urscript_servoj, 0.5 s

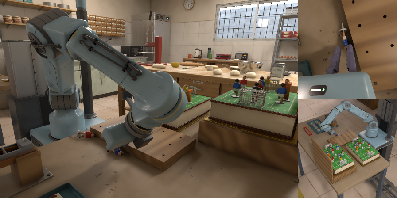R joints 31 49 40 81 -64 125 -25, 525 -80 42, -64 7 -76, 11 99 0, 17. Torso joints 435. Base. Camera 864 -382 286, -62 73 -27, 76 65 1
servoj([0.5492, 0.8560, 0.7029, 1.4107, -1.1125, 2.1792, -0.4328])
rq_move(194)
set_torso([0.435])
set_base([0.000, 0.000, 0.0000])

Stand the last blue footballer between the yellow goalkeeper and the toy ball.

servoj([0.5764, 0.8625, 0.7146, 1.4986, -1.0590, 2.0591, -0.3430])
rq_move(212)
set_base([0.000, 0.000, 0.0001])
